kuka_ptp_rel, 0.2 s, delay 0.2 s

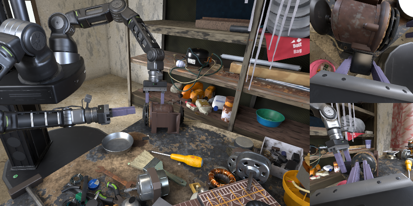R joints 113 94 29 133 85 46 112, 419 -193 84, 99 16 2, 15 -97 19, 13. L joints -1 71 27 82 -47 43 -46, 526 -98 29, -3 -26 -96, -99 11 0, 58. Torso joints 388. Camera 439 -936 496, 9 89 -45, 100 -9 2

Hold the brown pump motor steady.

R: PTP_REL {A1 -2.80, A2 3.76, A3 -2.14, A4 -1.19, A5 3.94, A6 6.86, A7 9.56}
L: PTP_REL {A1 -0.01, A2 -0.13, A3 0.04, A4 0.07, A5 0.04, A6 0.07, A7 0.03}
L: GRIP(48.1)
SET_torso({t1 -1.0})
